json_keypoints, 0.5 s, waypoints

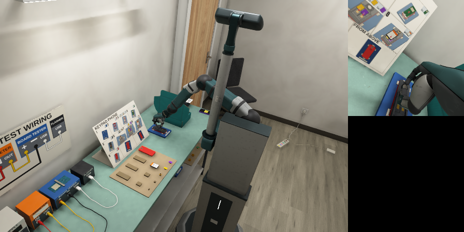R 170 645 72, 0 0 -100, 19 98 0, 5, tips 18 32 106, 18 60 108, 7 44 65. Base. Camera -1128 -81 1150, 76 35 -55, 47 -88 9
{"arm": {"points": [170.2, 645.0, 191.9, 167.9, 632.5, 72.0, 172.6, 656.9, 71.9], "thumb": [18.1, 32.3, 106.4], "index": [18.3, 60.1, 108.0], "middle": [6.6, 44.3, 64.6]}, "base": [0.0, 0.0, 0.000]}

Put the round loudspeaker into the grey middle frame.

{"arm": {"points": [217.7, 668.0, 162.1, 215.6, 658.9, 42.0, 220.4, 678.3, 42.1], "thumb": [18.3, 35.3, 105.0], "index": [19.0, 56.0, 106.0], "middle": [6.6, 44.3, 64.5]}, "base": [0.0, 0.0, -0.001]}
